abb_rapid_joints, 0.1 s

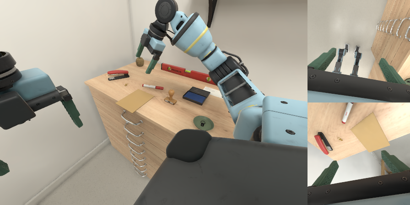R joints 112 69 -44 92 88 -100 -46, 544 -462 196, 43 17 -89, -85 42 -33, 110. L joints 147 5 -86 87 115 -97 85, 430 -47 186, 0 0 -100, 0 -100 0, 110. Torso joints 345. Camera 187 -69 378, 47 -63 -62, -80 -60 0
T_ROB_R: MoveAbsJ [112.0,69.2,-44.1,92.1,87.7,-99.7,-46.3], vmax, fine, tool0;
T_ROB_R: g_MoveTo 110.0;
T_ROB_L: MoveAbsJ [147.0,5.2,-85.9,87.4,115.4,-97.1,84.8], vmax, fine, tool0;
T_ROB_L: g_MoveTo 110.0;
Set_torso [345.3];

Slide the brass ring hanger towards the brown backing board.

T_ROB_R: MoveAbsJ [113.4,67.7,-44.7,91.9,86.3,-99.9,-48.0], vmax, fine, tool0;
T_ROB_L: MoveAbsJ [147.1,5.2,-85.8,87.4,115.5,-97.2,84.8], vmax, fine, tool0;
Set_torso [344.4];
